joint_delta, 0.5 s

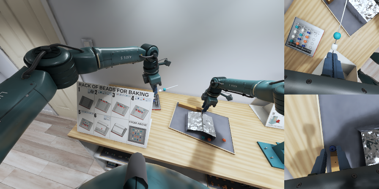R joints 87 42 -123 48 -68 63 111, 557 -443 47, -1 -2 -100, -94 33 0, 25. L joints 99 -2 -102 59 -71 73 -23, 533 -90 227, 4 -21 -98, -99 -16 0, 1. Torso joints 485. Base. Camera 114 -4 571, 76 -3 -65, -4 -100 0

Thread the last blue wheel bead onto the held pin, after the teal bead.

R467485507471507482489500 L500500500501500500500499 B500500500
